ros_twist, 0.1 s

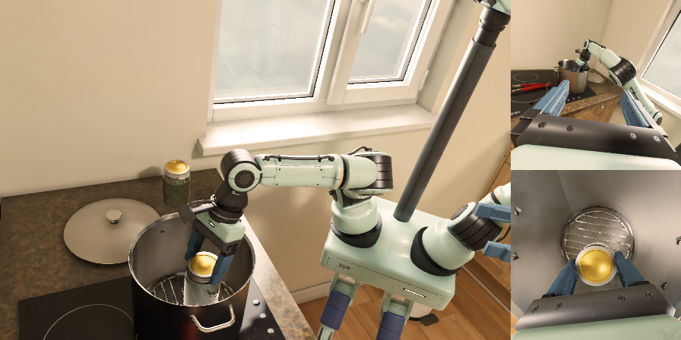R 448 -398 139, 28 -13 -95, -41 -91 0, 69. L 282 88 329, 12 -99 -7, -99 -12 7, 94. Camera 1008 -166 811, -79 -22 -57, -36 92 13

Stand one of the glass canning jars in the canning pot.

right_twist: {linear: {x: -0.004, y: -0.004, z: -0.002}, angular: {x: -0.03, y: -0.01, z: 0.00}}
right_gripper: {position: 0.090}
left_twist: {linear: {x: 0.000, y: 0.000, z: 0.000}, angular: {x: 0.00, y: 0.00, z: 0.00}}
left_gripper: {position: 0.094}
